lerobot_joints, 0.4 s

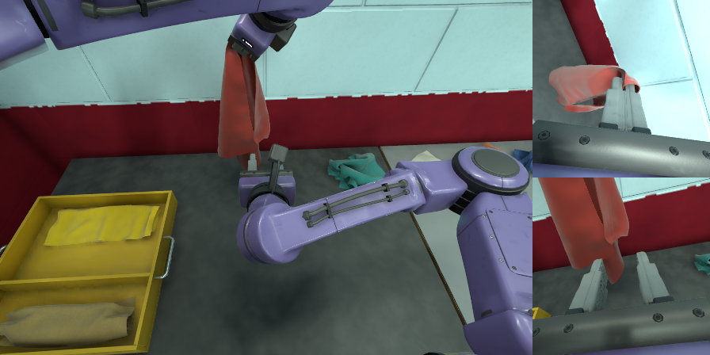R joints 87 26 87 132 -34 133 48, 476 -19 254, 95 -1 -32, -1 -100 0, 39. L joints 150 -3 55 75 -43 -95 -25, 579 14 447, 67 33 -66, 72 -51 48, 2. Torso joints 732. Base. Head -3 52. Camera 126 -4 641, 62 -3 -78, -5 -100 0
{"right_j1.pos": 87.5, "right_j2.pos": 26.0, "right_j3.pos": 86.7, "right_j4.pos": 132.0, "right_j5.pos": -33.8, "right_j6.pos": 132.9, "right_j7.pos": 48.1, "right_grip.pos": 41, "left_j1.pos": 149.6, "left_j2.pos": -2.6, "left_j3.pos": 55.1, "left_j4.pos": 75.0, "left_j5.pos": -43.5, "left_j6.pos": -94.6, "left_j7.pos": -25.2, "left_grip.pos": 2, "t1.pos": 731.6, "forward.pos": 0.0, "left.pos": 0.0, "turn_left.pos": 0.0, "pan.pos": -2.9, "tilt.pos": 51.6}

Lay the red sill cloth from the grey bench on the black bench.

{"right_j1.pos": 94.6, "right_j2.pos": 19.2, "right_j3.pos": 82.0, "right_j4.pos": 125.3, "right_j5.pos": -31.5, "right_j6.pos": 139.8, "right_j7.pos": 39.8, "right_grip.pos": 38, "left_j1.pos": 149.6, "left_j2.pos": -2.5, "left_j3.pos": 55.0, "left_j4.pos": 75.0, "left_j5.pos": -43.5, "left_j6.pos": -94.6, "left_j7.pos": -25.2, "left_grip.pos": 3, "t1.pos": 731.7, "forward.pos": 0.0, "left.pos": 0.0, "turn_left.pos": 0.0, "pan.pos": -3.0, "tilt.pos": 51.6}
